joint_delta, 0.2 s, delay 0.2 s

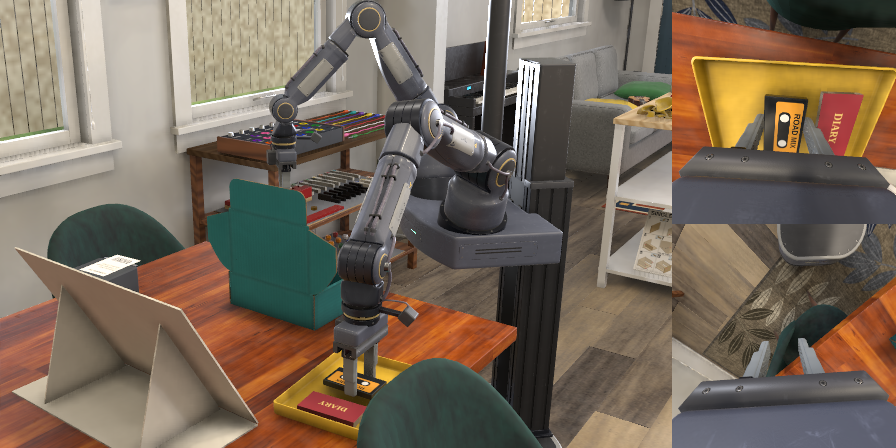R joints -23 37 -29 102 -4 44 -1, 460 -215 146, 0 0 -100, -6 100 0, 40. L joints 35 55 -29 61 13 53 -99, 420 618 30, 0 0 -100, 67 74 0, 55. Torso joints 509. Base. Camera 679 1842 734, -16 -94 -31, -99 17 0

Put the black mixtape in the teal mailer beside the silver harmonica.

L365345435736477444657494 B500500500
